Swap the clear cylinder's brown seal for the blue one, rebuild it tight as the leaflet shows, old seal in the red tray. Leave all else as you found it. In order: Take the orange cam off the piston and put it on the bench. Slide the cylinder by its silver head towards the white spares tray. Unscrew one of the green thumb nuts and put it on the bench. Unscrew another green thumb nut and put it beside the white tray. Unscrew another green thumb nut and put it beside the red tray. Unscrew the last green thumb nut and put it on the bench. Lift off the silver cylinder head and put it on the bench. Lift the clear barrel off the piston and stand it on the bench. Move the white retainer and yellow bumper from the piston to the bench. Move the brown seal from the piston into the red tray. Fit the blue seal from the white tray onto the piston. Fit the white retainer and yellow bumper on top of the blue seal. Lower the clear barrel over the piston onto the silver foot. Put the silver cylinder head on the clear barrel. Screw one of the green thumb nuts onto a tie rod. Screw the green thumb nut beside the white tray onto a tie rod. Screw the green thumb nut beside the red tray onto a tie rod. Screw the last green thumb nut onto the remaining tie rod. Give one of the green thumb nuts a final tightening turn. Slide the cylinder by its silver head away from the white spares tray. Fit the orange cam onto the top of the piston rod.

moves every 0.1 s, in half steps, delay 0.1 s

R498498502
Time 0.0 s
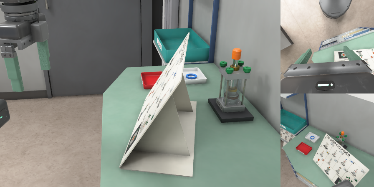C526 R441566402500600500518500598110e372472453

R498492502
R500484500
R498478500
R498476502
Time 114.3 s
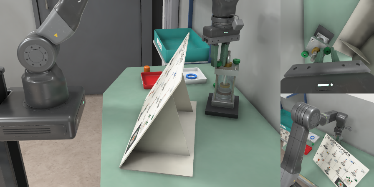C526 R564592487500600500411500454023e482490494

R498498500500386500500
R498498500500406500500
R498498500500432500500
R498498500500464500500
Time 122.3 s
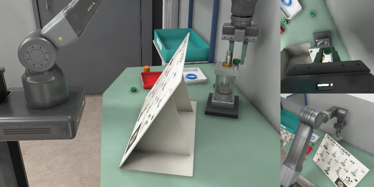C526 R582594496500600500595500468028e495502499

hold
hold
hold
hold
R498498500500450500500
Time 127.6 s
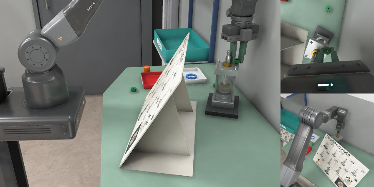C526 R582594496500600500593500536021e495502499

R498498500500382500500
R498498500500382500500
R498498500500380500500
R498498500500380500500
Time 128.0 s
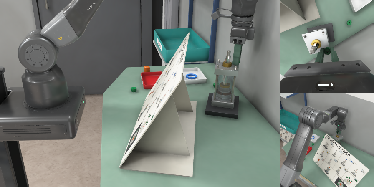C526 R582594496500600500530500595021e495502499

R498498500500380500500
R498498500500380500500
R498498500500380500500
R498498500500380500500
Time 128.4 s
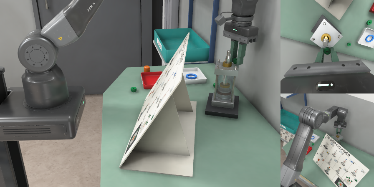C526 R582594496500600500444500583021e495503499

R498498500500382500500
R498498500500382500500
R498498500500380500500
R498498500500380500500
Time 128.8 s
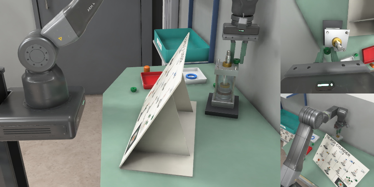C526 R582594496500600500400500508021e495503499

R498498500500384500500
R498498500500408500500
R498498500500434500510
R498498500500460500507
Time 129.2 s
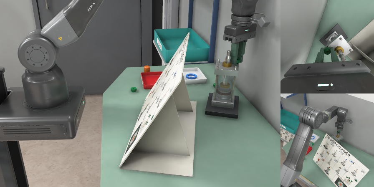C526 R582594496500600500422500437021e495503499

R498498500500478500500
hold
hold
hold
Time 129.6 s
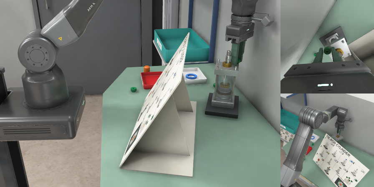C526 R582594496500600500432500426028e495502499

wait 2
R496500500500550500500
R496498498500600500500
R498498498500618500500
R498498500500618500500
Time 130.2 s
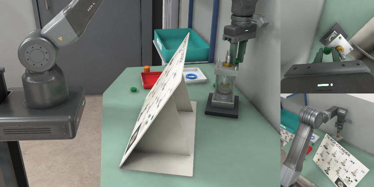C526 R582594496500600500411499455028e495502499

R498500500500618500500
R498498500500620500500
R498498500500620500500
R498498500500620500500
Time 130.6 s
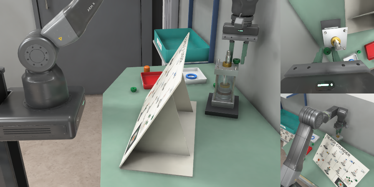C526 R582594496499600500409500542028e495503499

R498498500500620500500
R498498500500618500500
R498498500500618500500
R498498500500620500500
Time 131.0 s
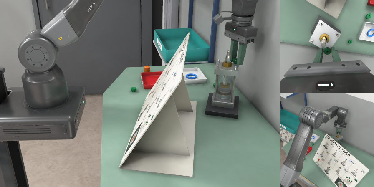C526 R582594496500600500476500597028e495503499

R498498500500620500500
R498498500500620500500
R498498500500620500500
R498500498500618500500
